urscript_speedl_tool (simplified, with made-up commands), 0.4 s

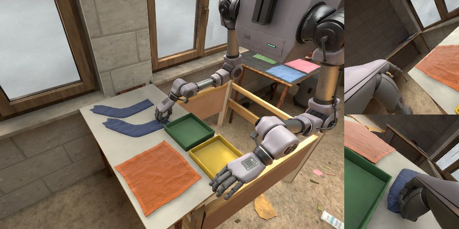R -46 747 868, -4 100 -3, -87 -5 -50, 0, tips 17 48 116, 22 61 122, 5 64 122, -13 68 122, -33 69 109. L 186 599 371, -26 96 -7, 89 26 38, 96, tips 15 12 123, 26 -105 124, 5 -106 125, -16 -106 122, -40 -102 103. Base. Camera 759, 0 63 78, 100 0 0

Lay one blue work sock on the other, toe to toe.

right: speedl(in_tool([-0.001, 0.010, 0.000, 0.00, 0.00, 0.00]), a=5)
right: rq_move(255)
right: set_thumb([0.001, 0.015, -0.005])
right: set_index([-0.001, -0.019, -0.005])
right: set_middle([0.000, -0.018, -0.002])
right: set_ring([0.001, -0.017, 0.000])
right: set_little([0.003, -0.015, 0.000])
left: speedl(in_tool([0.000, 0.000, 0.000, 0.00, 0.00, 0.00]), a=5)
left: rq_move(0)
left: set_thumb([0.000, 0.000, 0.000])
left: set_index([0.000, 0.000, 0.000])
left: set_middle([0.000, 0.000, 0.000])
left: set_ring([0.000, 0.000, 0.000])
left: set_little([0.000, 0.000, 0.000])
set_base([0.000, 0.000, 0.000])
